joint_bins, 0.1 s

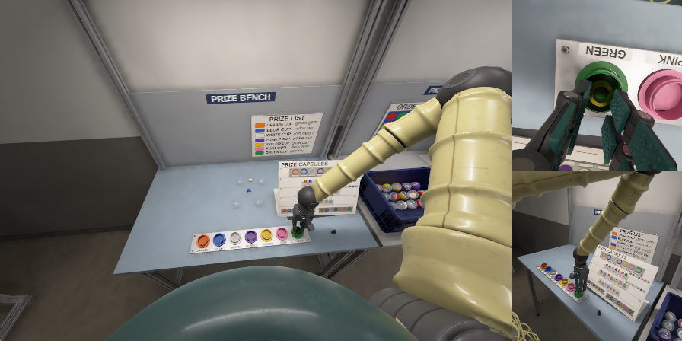R joints 117 42 18 132 66 38 -78, 477 -281 51, -1 0 -100, 24 97 0, 24. Torso joints 837. Base. Camera 130 -14 827, 69 -12 -71, -17 -99 0

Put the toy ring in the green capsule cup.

128 128 128 128 128 128 128 84 128 128 128 128
